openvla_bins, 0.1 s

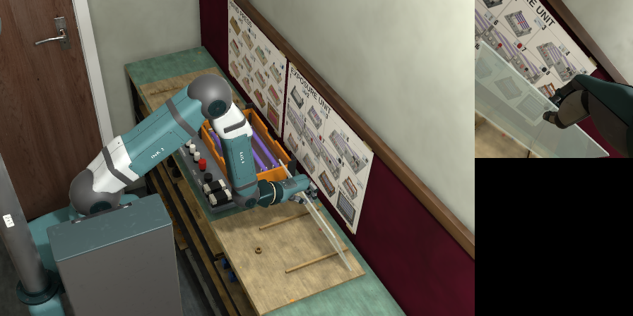R 205 115 1636, 49 49 72, 78 -62 -11, 0, tips 16 33 124, 24 48 124, 5 48 125. Base. Camera 2225, 0 -73 -68

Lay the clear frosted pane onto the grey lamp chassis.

128 119 121 130 129 127 0 128 128 128 128 128 128 128 128 128 128 128 128
